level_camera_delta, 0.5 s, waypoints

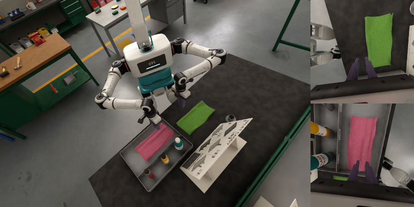R -190 935 482, 1 100 -4, -65 4 76, 22. L -3 933 643, -4 100 -5, 65 -1 -76, 22. Base. Camera 1044, -17 80 58, 98 21 0

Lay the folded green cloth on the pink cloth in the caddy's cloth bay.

R648528590506501498500 L650528589503501496500
